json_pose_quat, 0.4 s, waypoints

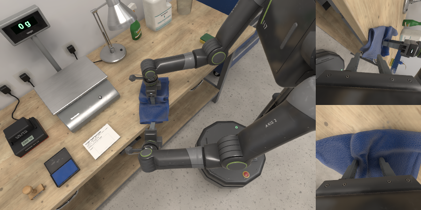R 544 -69 921, 0 4 -100, 0 -100 -4, 58. L 535 124 939, 0 -82 -57, 0 -57 82, 46. Camera 444 473 1743, 8 -51 -85, -100 -2 -8
{"right": {"position": [0.544, -0.069, 0.921], "rotation": [0.022, -1.000, -0.002, -0.001], "gripper": 0.058}, "left": {"position": [0.535, 0.124, 0.939], "rotation": [0.464, 0.886, 0.001, 0.002], "gripper": 0.046}}

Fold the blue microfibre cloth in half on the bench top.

{"right": {"position": [0.543, -0.073, 0.918], "rotation": [0.024, -1.000, -0.002, 0.000], "gripper": 0.086}, "left": {"position": [0.536, 0.124, 0.939], "rotation": [0.463, 0.886, 0.001, 0.001]}}
